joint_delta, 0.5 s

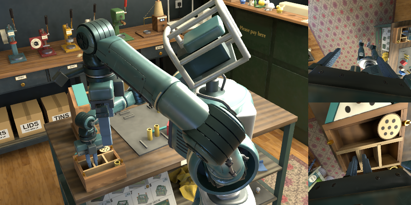R joints 58 47 -66 99 -111 93 115, 462 -233 71, 0 0 -100, -92 -38 0, 16. L joints 163 41 -119 92 -38 112 -133, 327 228 535, 0 0 -100, 0 -100 0, 110. Torso joints 489. Base. Camera 257 877 935, -5 -88 -48, -100 9 -5

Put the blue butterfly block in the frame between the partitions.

R517507512516518525509499 B500500500
